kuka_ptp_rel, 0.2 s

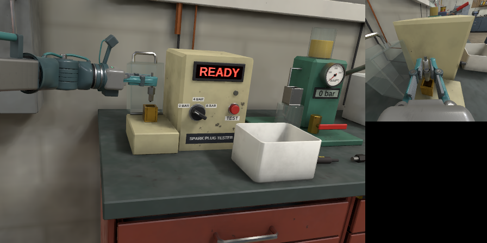R joints 36 83 106 105 -91 -38 -84, 648 -613 177, 26 -96 -8, -96 -26 -3, 17. Torso joints 683. Camera -184 -465 320, 92 -28 -29, -27 -96 8

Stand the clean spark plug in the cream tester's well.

PTP_REL {A1 -0.04, A2 -1.16, A3 0.9, A4 0.9, A5 -1.46, A6 -0.07, A7 1.87}
GRIP(0.0)
